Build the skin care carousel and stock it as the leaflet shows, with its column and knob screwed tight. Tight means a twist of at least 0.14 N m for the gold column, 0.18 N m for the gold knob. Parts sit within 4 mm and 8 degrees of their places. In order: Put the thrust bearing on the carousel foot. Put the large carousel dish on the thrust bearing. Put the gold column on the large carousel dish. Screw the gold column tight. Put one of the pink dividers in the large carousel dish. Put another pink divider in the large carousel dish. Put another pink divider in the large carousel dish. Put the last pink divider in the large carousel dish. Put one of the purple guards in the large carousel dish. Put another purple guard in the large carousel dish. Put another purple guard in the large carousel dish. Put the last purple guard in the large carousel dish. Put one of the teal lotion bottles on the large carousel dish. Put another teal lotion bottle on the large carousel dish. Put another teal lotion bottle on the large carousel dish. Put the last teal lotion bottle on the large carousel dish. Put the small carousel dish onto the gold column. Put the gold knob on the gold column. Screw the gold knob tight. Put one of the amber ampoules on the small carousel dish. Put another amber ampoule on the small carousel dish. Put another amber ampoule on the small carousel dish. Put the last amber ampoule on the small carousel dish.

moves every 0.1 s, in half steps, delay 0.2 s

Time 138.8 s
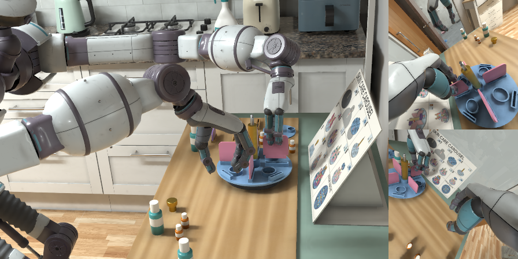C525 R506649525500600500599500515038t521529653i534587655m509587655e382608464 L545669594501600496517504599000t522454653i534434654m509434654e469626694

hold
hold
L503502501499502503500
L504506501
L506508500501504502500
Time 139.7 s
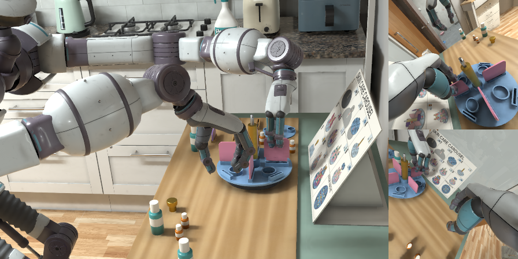C525 R506649525500600500599500515038t521529653i534587655m509587655e382608464 L546671594500600496519504598000t522454653i534434654m509434654e469628691

L500510500
L500510500
L500510500
L500510500
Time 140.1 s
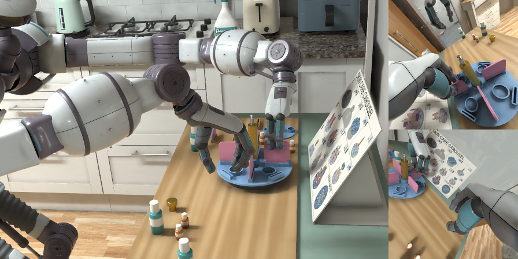C525 R506649525500600500599500515038t521529653i534587655m509587655e382608464 L546673594500600496519504598000t522454653i534434654m509434654e469629691

L500510500
L500508500
hold
hold
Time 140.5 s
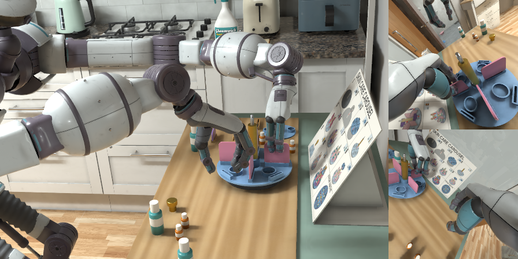C525 R506649525500600500599500515038t521529653i534587655m509587655e382608464 L546675594500600496519504598000t522454653i534434654m509434654e469630691

Lt501494498i499502499m499503498
Lt500499500i500501500m500501500
Lt500501500i500499500m500499500
hold
Lt500501500i500499500m500499500
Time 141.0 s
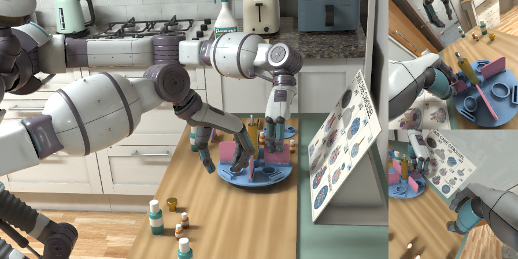C525 R506649525500600500599500515038t521529653i534587655m509587655e382608464 L546675594500600496519504598001t522455653i534434655m509433654e469630691

Li500498500m500498500
Lt500505500i500494500m500494500
Lt500507500i500492500m500492500
Lt500505500
Lt500501500
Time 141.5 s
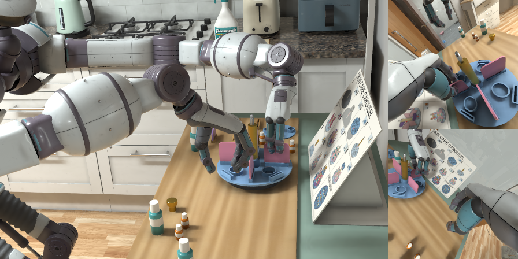C525 R506649525500600500599500515038t521529653i534587655m509587655e382608464 L546675594500600496519504598005t521457653i534431654m509431654e469630691

L499488503t500498500e501488504
L500464506500498500500e498474513
L499444517500490500500
L497438535498482501500
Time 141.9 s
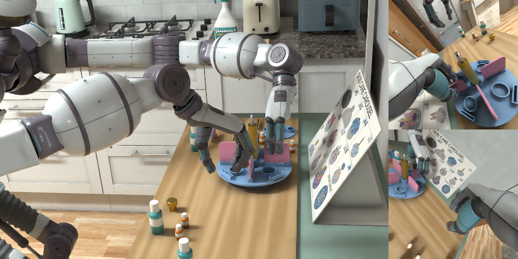C525 R506649525500600500599500515038t521529653i534587655m509587655e382608464 L546675594500600496519504598016t521461653i534425655m509424654e469630691

L496448556498474501500
L496458569500468500500
L491468573500464500500e474478604
L488478571498462501500e469480603
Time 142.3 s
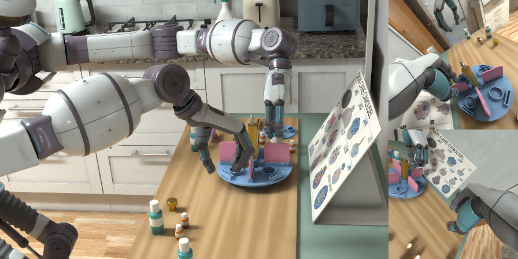C525 R506649525500600500599500515038t521529653i534587655m509587655e382608464 L545663601500600496507504600015t521460653i534425655m509424654e468624702

L483486569498462501500e464484601
L480494568500462500500e460486596
L478498566500462500500e458486590
L475500563498464501500e456486584
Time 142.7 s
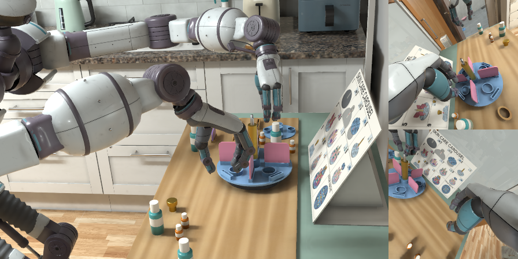C525 R506649525500600500599500515038t521529653i534587655m509587655e382608464 L543659614502600495483505598015t521460653i534425655m509424654e461620723

L472502560498464501500
L469506559500462500500
L465510558501462502500
L462512557501462502500
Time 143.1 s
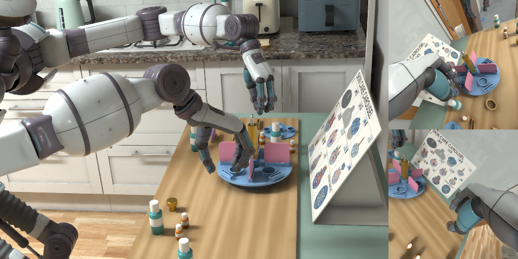C525 R506649525500600500599500515038t521529653i534587655m509587655e382608464 L538658629504600495454506589015t521460653i534425655m509424654e452617741

L459516554500464500500
L456518551500464500500
L453520549501462502500e457492548
L453522547501462502500
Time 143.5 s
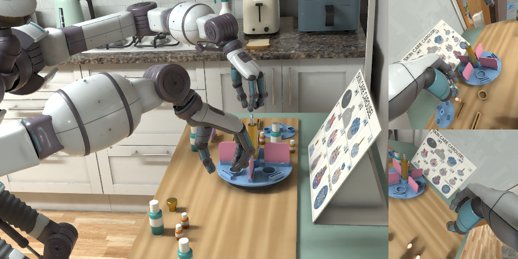C525 R506649525500600500599500515038t521529653i534587655m509587655e382608464 L530661641505600496431506573015t521460653i534425655m509424654e442615754

L448524545502462499500
L443532544503462501500
L442534541501464502500
L441542539501464502500
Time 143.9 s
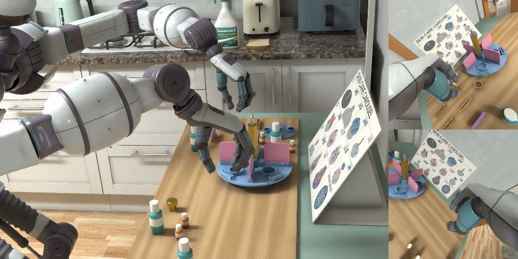C525 R506649525500600500599500515038t521529653i534587655m509587655e382608464 L520666651506600497414506551015t521460653i534425655m509424654e433615764

L444546534503468501500
L454548526503474501500e480510517
L468546517503482501500
L482540508500488500500
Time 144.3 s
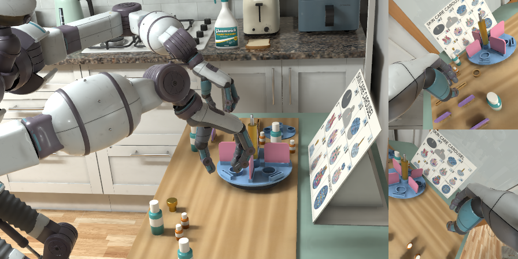C525 R506649525500600500599500515038t521529653i534587655m509587655e382608464 L507674659506600498404506527015t521460653i534425655m509424654e426619771

L491530503
hold
hold
hold
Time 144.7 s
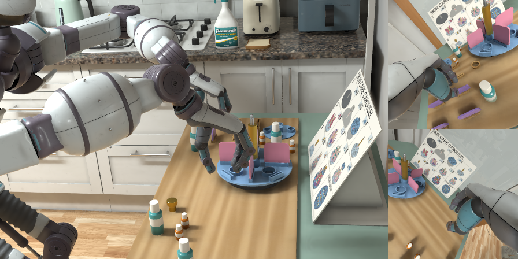C525 R506649525500600500599500515038t521529653i534587655m509587655e382608464 L503682661506600499402507518015t521460653i534425655m509424654e424621772

Re503506501 L497518499503500501500
L497534497
L497540499
L500526500
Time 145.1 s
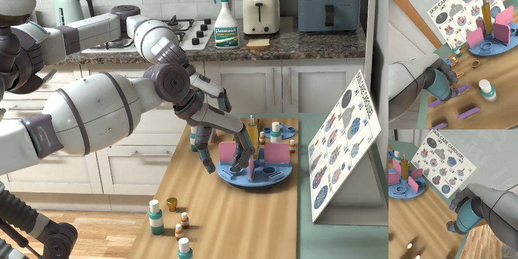C525 R506649525500600500599500515038t521529653i534587655m509587655e382608464 L502683661506600499402506518015t521460653i534425655m509424654e424622772

L498518501502500499500
hold
hold
hold
